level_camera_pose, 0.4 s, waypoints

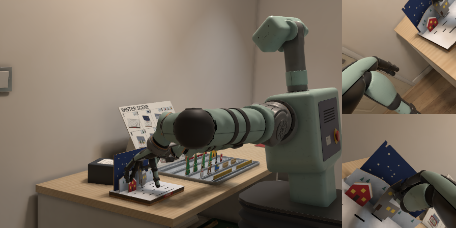R -75 421 1676, -39 90 21, -73 -44 52, 0, tips 19 50 96, 18 60 107, 4 61 106. L -67 384 1392, 0 100 0, 86 -1 -51, 81, tips 13 10 103, 18 -89 104, 3 -90 105. Base. Camera 508, 0 13 99, 100 -4 0
R481605669461590521427456552000t500500500i500500500m500500500 L483596598500600500586499449081t500500500i500500500m500500500 B500500500

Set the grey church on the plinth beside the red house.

R482606670454587519436453561000t500501500i500499500
